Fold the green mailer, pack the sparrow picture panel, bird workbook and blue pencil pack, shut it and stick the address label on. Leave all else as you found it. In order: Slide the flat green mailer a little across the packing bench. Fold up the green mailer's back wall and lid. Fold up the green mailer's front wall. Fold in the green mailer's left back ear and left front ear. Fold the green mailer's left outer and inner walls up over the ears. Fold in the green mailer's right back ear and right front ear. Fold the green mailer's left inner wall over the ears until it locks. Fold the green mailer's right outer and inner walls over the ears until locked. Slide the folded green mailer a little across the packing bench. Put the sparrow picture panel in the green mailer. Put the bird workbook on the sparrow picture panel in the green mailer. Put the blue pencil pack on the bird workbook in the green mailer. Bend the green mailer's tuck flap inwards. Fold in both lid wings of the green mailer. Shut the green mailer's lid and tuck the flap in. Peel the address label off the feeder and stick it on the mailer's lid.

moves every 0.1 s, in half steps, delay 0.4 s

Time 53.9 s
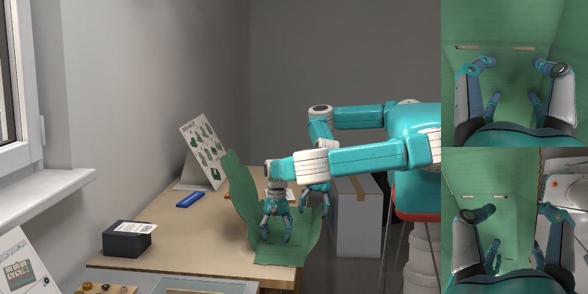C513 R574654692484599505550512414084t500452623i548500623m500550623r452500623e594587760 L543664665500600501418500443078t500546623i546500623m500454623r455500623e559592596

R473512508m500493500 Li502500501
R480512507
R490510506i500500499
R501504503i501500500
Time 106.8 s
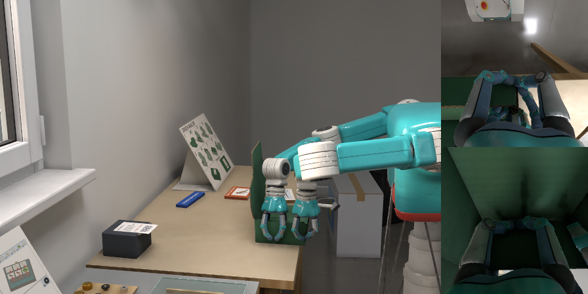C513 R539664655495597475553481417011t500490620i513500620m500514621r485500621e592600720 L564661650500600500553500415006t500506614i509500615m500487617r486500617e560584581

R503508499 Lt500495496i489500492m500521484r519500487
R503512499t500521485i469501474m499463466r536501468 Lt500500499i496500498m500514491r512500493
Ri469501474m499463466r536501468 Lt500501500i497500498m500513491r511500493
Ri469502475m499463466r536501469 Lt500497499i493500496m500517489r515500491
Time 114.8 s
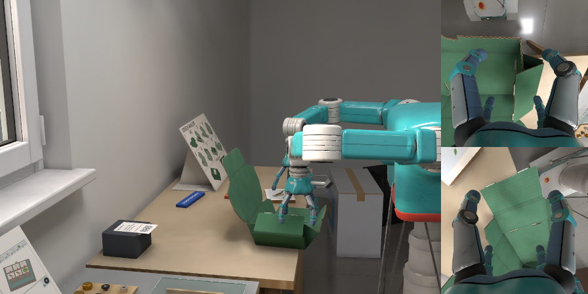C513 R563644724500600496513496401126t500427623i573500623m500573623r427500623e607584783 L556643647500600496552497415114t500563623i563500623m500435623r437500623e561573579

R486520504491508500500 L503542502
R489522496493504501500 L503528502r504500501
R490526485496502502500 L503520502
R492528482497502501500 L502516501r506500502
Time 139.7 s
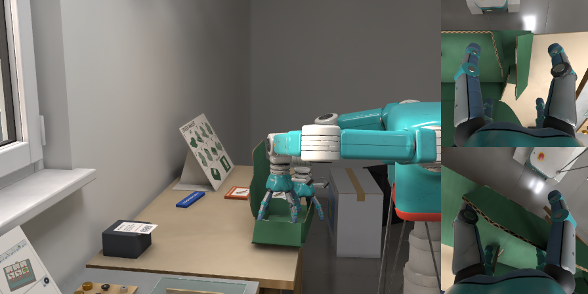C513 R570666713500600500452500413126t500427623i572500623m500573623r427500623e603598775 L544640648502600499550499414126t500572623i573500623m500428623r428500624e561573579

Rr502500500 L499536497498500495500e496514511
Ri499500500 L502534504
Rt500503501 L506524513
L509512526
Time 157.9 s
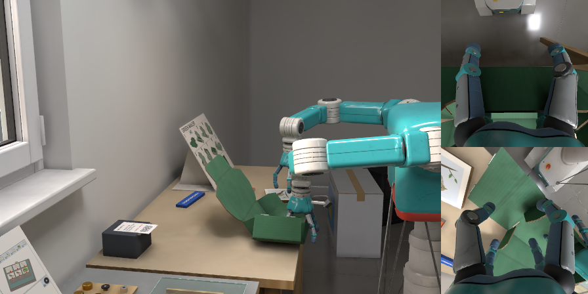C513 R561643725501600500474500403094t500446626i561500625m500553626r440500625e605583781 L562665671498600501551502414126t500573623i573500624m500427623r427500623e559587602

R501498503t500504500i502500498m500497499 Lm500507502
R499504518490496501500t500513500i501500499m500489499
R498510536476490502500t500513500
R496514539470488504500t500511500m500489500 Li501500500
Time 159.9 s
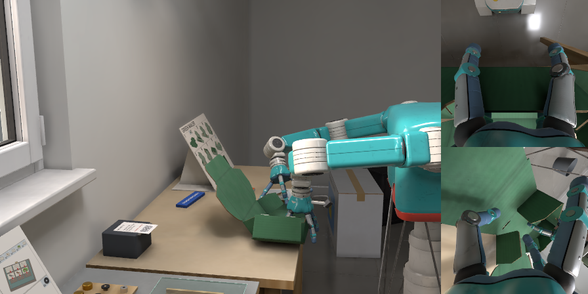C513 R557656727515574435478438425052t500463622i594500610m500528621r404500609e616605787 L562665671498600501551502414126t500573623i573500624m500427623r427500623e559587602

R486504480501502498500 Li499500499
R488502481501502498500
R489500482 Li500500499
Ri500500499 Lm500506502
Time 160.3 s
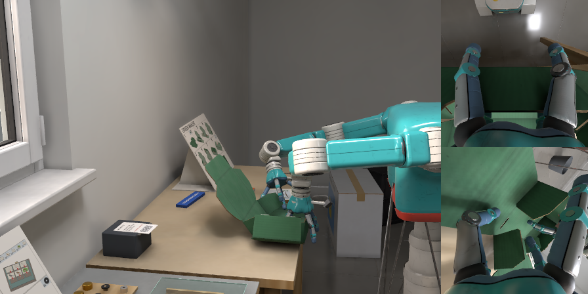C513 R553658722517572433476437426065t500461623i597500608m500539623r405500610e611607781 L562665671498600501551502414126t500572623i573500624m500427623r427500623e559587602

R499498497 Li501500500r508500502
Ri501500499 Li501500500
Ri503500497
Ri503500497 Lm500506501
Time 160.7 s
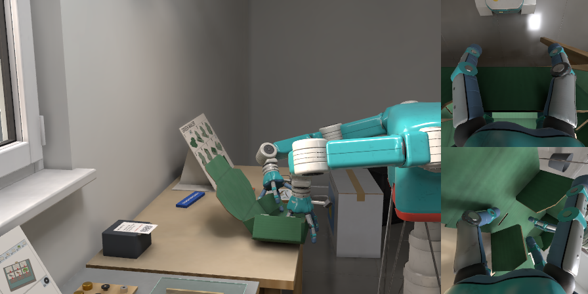C513 R550659718517572433474437427066t500460623i596500609m500540623r405500610e608608777 L562665671498600501551502414126t500572623i571500623m500427624r427500623e559587602

R504496498501500503500i503500497
R509492496501498507500i503500497
R514492499500498512500 Lr508500503
R515494502499496513500 Li500500501
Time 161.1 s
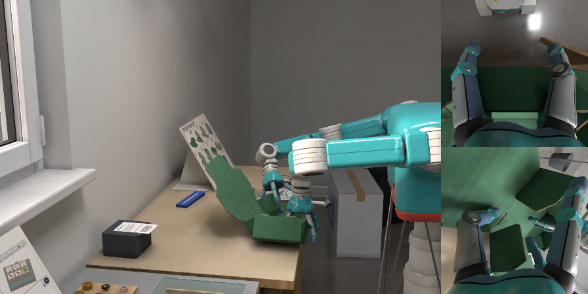C513 R550659717517572433474437426066t500460623i594500610m500540623r405500610e608608777 L562665671498600501551502414126t500572623i573500623m500427623r427500623e559587602

R515496502498496515500 Lt500501500m500507503r508500504
R519498499500496516500
R521500500499496518500e524496527
R519500499499496518500r498500498e523498524 Lm500507503
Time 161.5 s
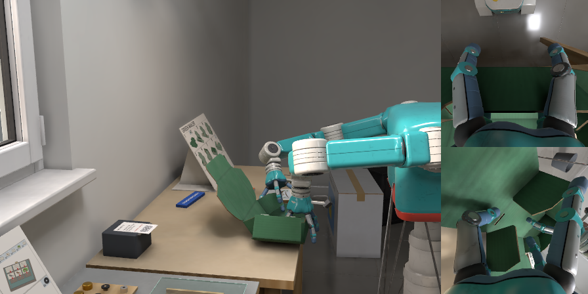C513 R552658717513573433479436426066t500460623i594500611m500540623r405500610e610608780 L562665671498600501551502414126t500572623i573500623m500427622r427500623e559587602

R516502500500496516500 Lt500499500i499500500
R514502499499496513500
R510500494501506510500r498500498 Lm500507503
R507500488501516507500
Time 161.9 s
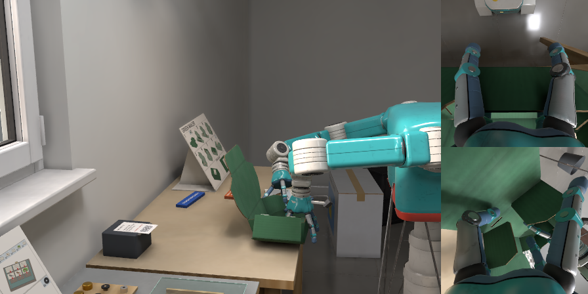C513 R556658717506574433490434426066t500460623i594500610m500540623r405500609e615608785 L562665671498600501551502414126t500574623i573500623m500427623r427500624e559587603

R506500485500520504500 Lr507500502
R503498486499522502500r500500499
R500500488500520500500
R499502490500514500500r500500499
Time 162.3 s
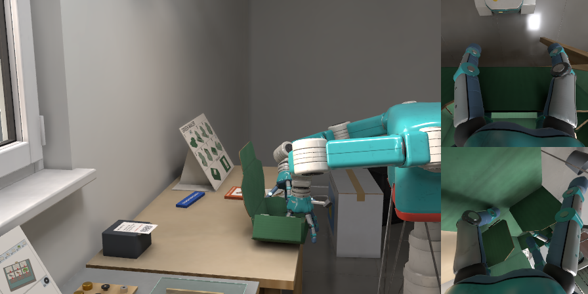C513 R558659716497575434494434425066t500460623i594500610m500540623r404500609e620608789 L562665671498600501551502414126t500573623i572500623m500427623r427500624e559587603

R499502493500510500500r500500499
R499502493r500500499
Rr500500499
R501500498500500500500r500500498
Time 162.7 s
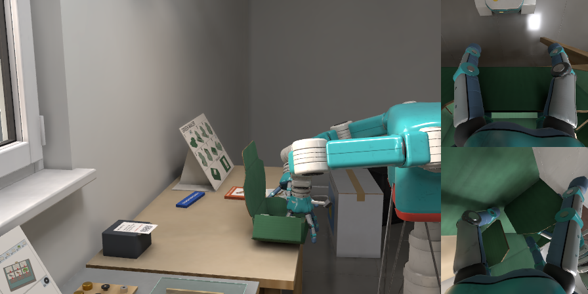C513 R558659713486575435484433427066t500460623i594500610m500540623r405500610e622608791 L562665671498600501551502414126t500573623i572500623m500427623r427500623e559587602

Rr500500498
Rr499500498
R500500500501496498500r499500497
R502498508501486498500r498500496
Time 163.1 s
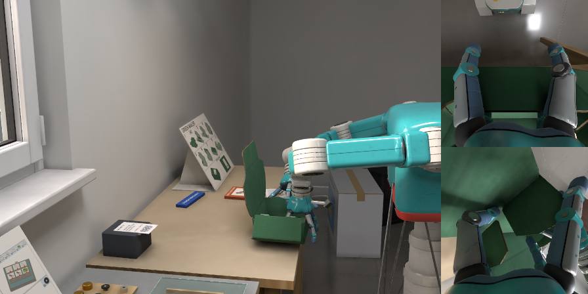C513 R558660713483575435481433428066t500460623i594500610m500540623r406500610e623609791 L562665671498600501551502414126t500573623i572500623m500427623r427500623e559587602

R504498518500474500500t500499500r498500496
R503498523500468500500r497500495
R503496523500468500500r496500494
R502496522498468499500r495500493
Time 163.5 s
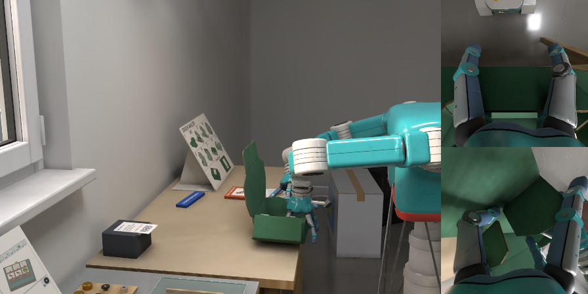C513 R558660713485575435482434427065t500461623i594500610m500540623r406500610e623609791 L562665671498600501551502414126t500573623i572500623m500427623r427500623e559587602

R501496519498472499500r494500492 Li501500499
R498496508500484500500r494500491
R498498496r494500491 Lt500500501
R499498493r497500495
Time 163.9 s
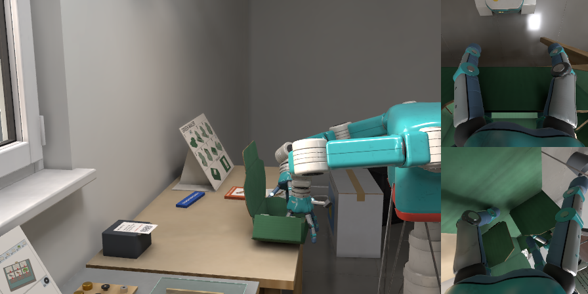C513 R560660718500575433499433425066t500460623i594500610m500540623r405500609e621609790 L562665671498600501551502414126t500573623i572500623m500427623r427500623e559587602

R502498492502502501500r497500496e497492501 Lm500506502
R502498488500510500500r499500496 Lt500499500
R502498480500520500500r499500497 Li499500501
R501498478500526500500r499500497
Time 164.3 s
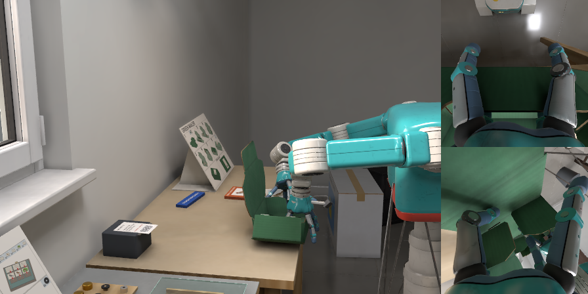C513 R560659719507574433506433426066t500460623i595500610m500540623r400500605e619609788 L562665671498600501551502414126t500573623i573500623m500427623r427500623e559587602

R498498478500526500500r500500497
R497498480500524500500r500500497
R496500482500522500500r499500497
R497500485500518500500r499500496 Lr507500503
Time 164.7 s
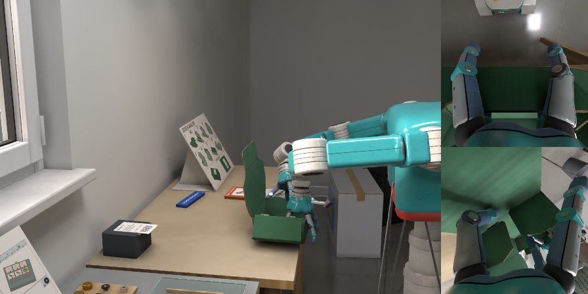C513 R560659716500575433498433425066t500460623i595500610m500540623r400500605e620608789 L562665671498600501551502414126t500572624i573500623m500427623r427500623e559587602

R497500489502514501500r499500496
R499500493r498500496 Lt500501500
Rr498500496
Rr498500496
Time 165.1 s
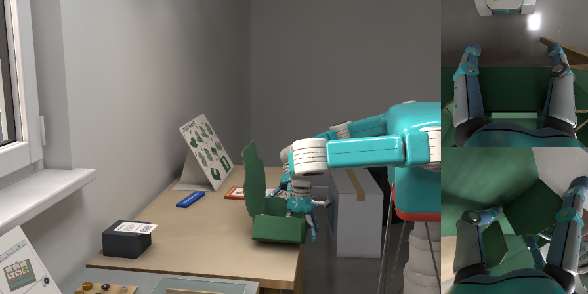C513 R558660713487575435484433427066t500460623i595500610m500540623r400500605e622608791 L562665671498600501551502414126t500572624i573500623m500427623r427500623e559587602

Rr498500496
R498498499r500500501 Lt500500499
Rr502500502
hold
hold
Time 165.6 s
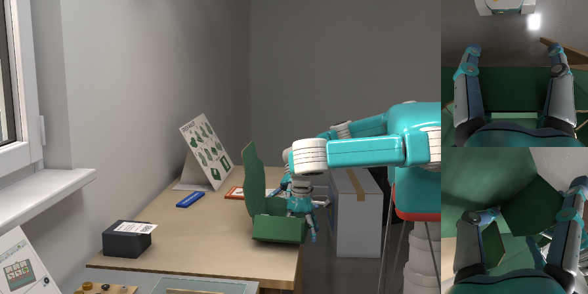C513 R558660712484575436481434427066t500460623i595500610m500540623r400500604e622608791 L562665671498600501551502414126t500573623i573500623m500427623r427500623e559587602

Lr507500502
Rr502500501 Lt500499500
hold
Rr502500501 Lt500499501
R501498498500500500500
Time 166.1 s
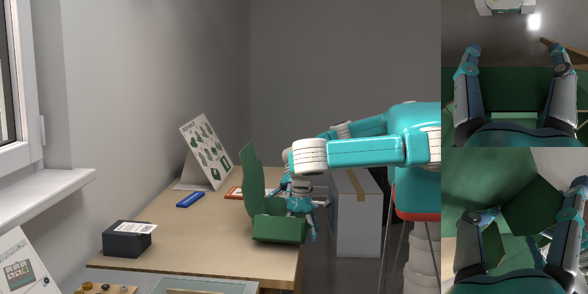C513 R558660712484575436481434427066t500460623i595500609m500540623r401500606e622608791 L562665671498600501551502414126t500573622i573500623m500427623r427500623e559587602

Rr499500500
Rr499500499 Li500500499
hold
Rr503500502
Lt500501500i501500500m500506503
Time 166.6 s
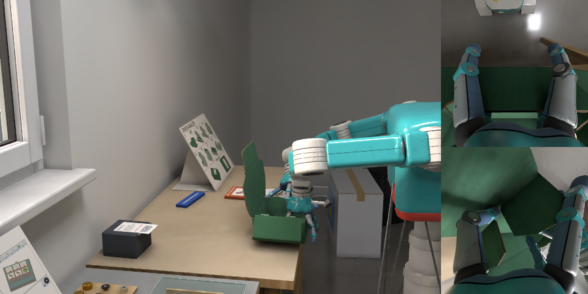C513 R558660712484575436481434428066t500460623i595500609m500540623r405500608e622608791 L562665671498600501551502414126t500572623i573500623m500427623r427500623e559587602

R504498498
R506498497
R508498498
R508498498
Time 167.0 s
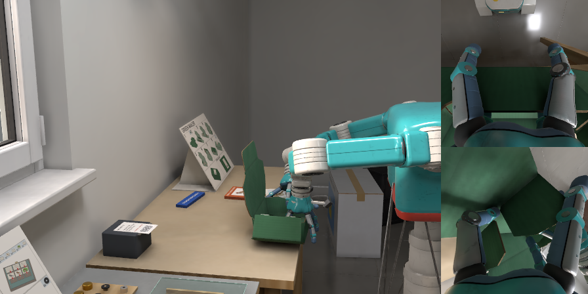C513 R558660712484575436481434428066t500460623i595500609m500540623r404500608e622608791 L562665671498600501551502414126t500572623i572500623m500427623r427500623e559587602

Lt500499500m500506502
Lr507500503
hold
Li499500501
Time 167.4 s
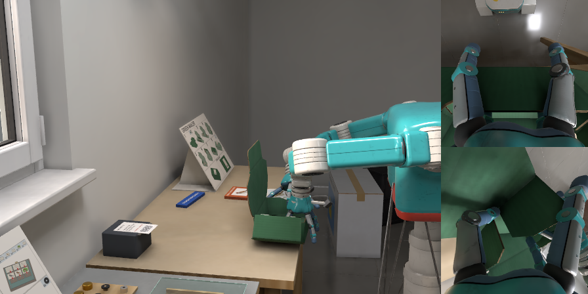C513 R559659711484575436481434428066t500460623i595500609m500540623r404500608e622608791 L562665671498600501551502414126t500573623i573500623m500427624r427500623e559587602

R504498498 Lm500506502
R506498497
R506500497 Lt500501500
R506500497 Lt500501499
R506502497 Lm500506502
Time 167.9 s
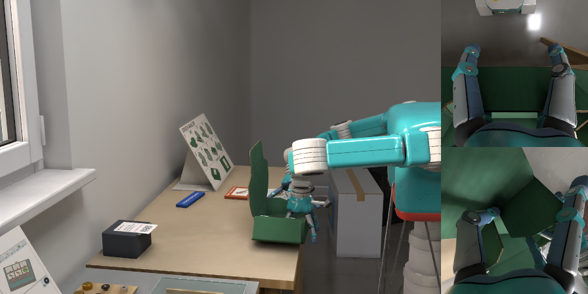C513 R559659711484575436481434428066t500460623i595500609m500540623r404500608e622608791 L562665671498600501551502414126t500572623i573500623m500427623r427500623e559587602

R505504498
R504506498
R504506498
R504508498 Lt500499501m500506502
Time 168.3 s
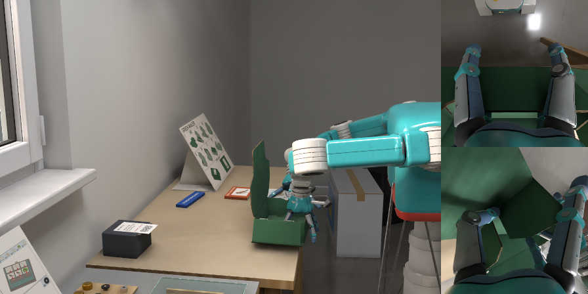C513 R560659711484575436481434428066t500460623i595500609m500540623r404500608e623608792 L562665671498600501551502414126t500573623i573500624m500427623r427500623e559587602

Li500500499
Rr501500501
hold
hold
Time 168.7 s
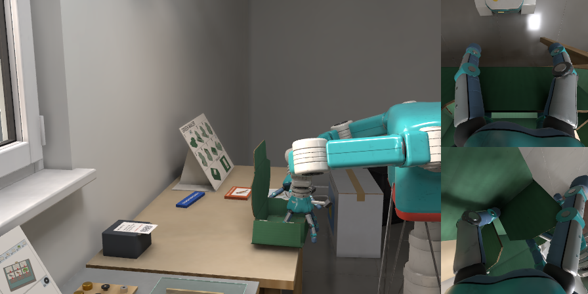C513 R560660711483575436481434428065t500461623i595500609m500540623r403500608e623608792 L562665671498600501551502414126t500573622i573500624m500427623r427500623e559587602

Ri496500503 Lt500499500
Ri495500504
hold
hold
